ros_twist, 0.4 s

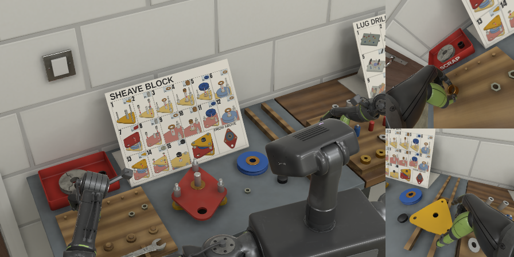R 478 -269 90, -7 51 -86, 99 15 1, 69, tips 15 -10 124, 15 104 124, 6 44 74, -10 40 66, -22 39 60. L 428 481 43, 0 0 -100, -95 -30 0, 11, tips 15 -29 125, 16 -66 125, 7 -44 69, -10 -40 61, -21 -39 56. Base. Camera -752 471 1178, 78 -19 -60, -28 -96 -5

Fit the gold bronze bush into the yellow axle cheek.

right_twist: {linear: {x: 0.000, y: 0.000, z: 0.000}, angular: {x: 0.00, y: 0.00, z: 0.00}}
right_gripper: {position: 0.069}
right_thumb: {thumb_x: 0.000, thumb_y: 0.000, thumb_z: 0.000}
right_index: {index_x: 0.000, index_y: 0.000, index_z: 0.000}
right_middle: {middle_x: 0.000, middle_y: 0.000, middle_z: 0.000}
right_ring: {ring_x: 0.000, ring_y: 0.000, ring_z: 0.000}
right_little: {little_x: 0.000, little_y: 0.000, little_z: 0.000}
left_twist: {linear: {x: 0.002, y: -0.048, z: 0.175}, angular: {x: 0.01, y: 0.01, z: -0.02}}
left_gripper: {position: 0.000}
left_thumb: {thumb_x: 0.000, thumb_y: 0.000, thumb_z: 0.000}
left_index: {index_x: 0.000, index_y: 0.000, index_z: 0.000}
left_middle: {middle_x: 0.000, middle_y: 0.000, middle_z: -0.011}
left_ring: {ring_x: 0.000, ring_y: -0.002, ring_z: -0.010}
left_little: {little_x: -0.001, little_y: -0.003, little_z: -0.009}
cmd_vel: {linear: {x: 0.000, y: 0.000}, angular: {z: 0.000}}
